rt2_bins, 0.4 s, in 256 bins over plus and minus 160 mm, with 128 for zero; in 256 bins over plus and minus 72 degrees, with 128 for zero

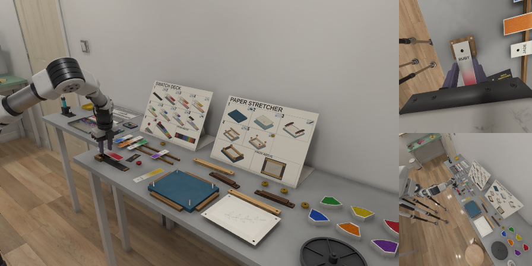R 655 155 61, -7 21 -98, 94 33 0, 33. Base. Camera 428 -1149 680, 44 80 -41, 87 -50 -3

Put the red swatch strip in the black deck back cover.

0 127 129 122 128 128 128 255 128 128 128
